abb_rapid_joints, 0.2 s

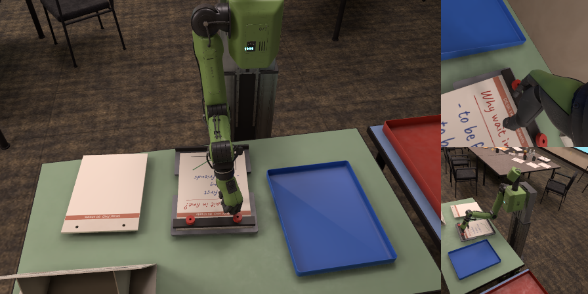R joints 17 -5 95 -90 -32, 517 -124 76, -17 -24 -96, 84 47 -26, 37, tips 15 8 125, 16 75 125, 6 44 74, -10 40 66. Torso joints 723. Base. Camera 1314 -178 1170, -70 3 -71, 5 100 -1
MoveAbsJ [16.9,-5.2,95.4,-90.4,-31.9], vmax, fine, tool0;
g_MoveTo 36.6;
Set_thumb [15.3,8.0,124.6];
Set_index [16.2,75.2,125.0];
Set_middle [6.0,43.9,74.3];
Set_ring [-10.0,40.2,66.4];
Set_torso [723.1];
Set_base [0.0,0.0,0.0];

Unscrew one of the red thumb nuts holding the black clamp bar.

MoveAbsJ [17.5,-4.3,93.6,-85.6,-28.5], vmax, fine, tool0;
g_MoveTo 36.2;
Set_thumb [15.3,10.6,124.6];
Set_index [15.2,77.2,126.0];
Set_middle [6.0,43.9,73.7];
Set_ring [-9.9,40.5,66.8];
Set_base [0.1,0.0,0.0];
